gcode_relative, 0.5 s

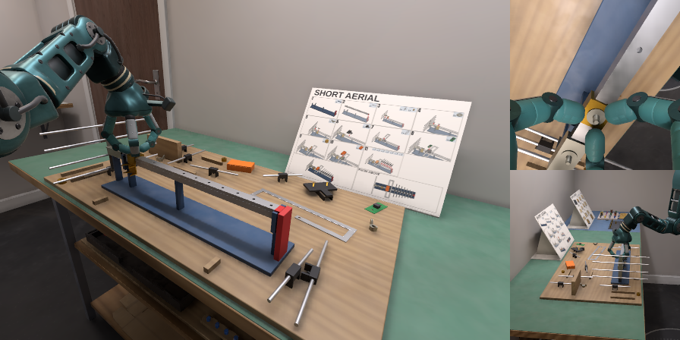R 372 175 113, 0 -1 -100, -100 0 0, 21, tips 0 -19 137, 16 9 136, -16 9 136. Base. Camera 64 -362 315, 78 50 -38, 56 -83 5

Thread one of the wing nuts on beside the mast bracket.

G91 G1 X1.9 Y2.1 Z23.8 A0.5 B0.0 C-0.5 S45.3
M100 (thumb) 0.0 -13.5 0.0
M100 (index) 11.3 6.8 -0.1
M100 (middle) -12.3 6.8 -0.1
